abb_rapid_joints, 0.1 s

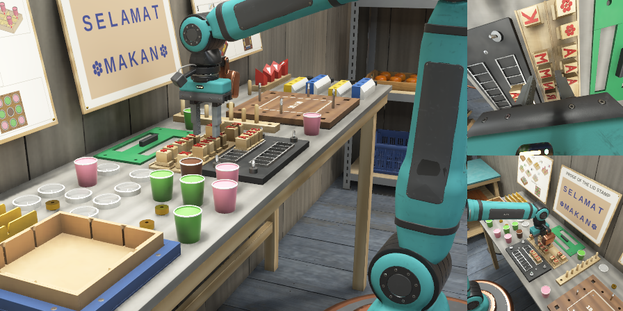R joints 9 -9 119 0 70 85, 543 -75 65, 0 0 -100, 100 -7 0, 39. Camera -34 1165 455, 36 -88 -31, -93 -38 -1
MoveAbsJ [8.8,-8.7,118.6,0.0,70.0,85.0], vmax, fine, tool0;
g_MoveTo 39.1;

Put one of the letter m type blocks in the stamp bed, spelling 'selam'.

MoveAbsJ [8.8,-8.6,119.0,0.0,69.3,85.0], vmax, fine, tool0;
